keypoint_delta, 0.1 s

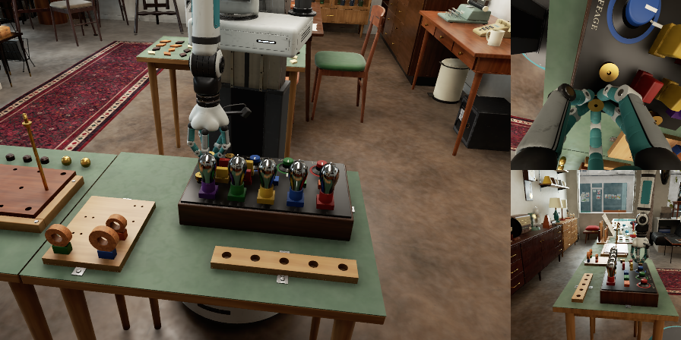R -109 542 956, 0 100 0, -68 0 -73, 19, tips 0 -17 145, 17 -6 145, 10 15 145, -10 14 145, -16 -5 145. Base. Camera 633, 2 53 85, 100 -3 0

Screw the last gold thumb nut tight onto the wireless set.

R500499500496499480504499520t500514492i480508487m487483487r512484488l521506487
